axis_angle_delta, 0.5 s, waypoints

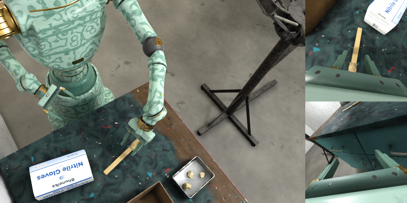R 296 -145 742, 75 48 -46, 43 -88 -22, 110. L 644 -27 827, 13 -63 -77, -98 -21 1, 52. Camera 939 -266 1871, -35 37 -86, 58 81 12

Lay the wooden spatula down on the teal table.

right position: 0.0 0.0 0.0
left position: -1.0 4.6 6.5; rotation: -0.86 0.49 0.13 0.4; gripper: 11.0
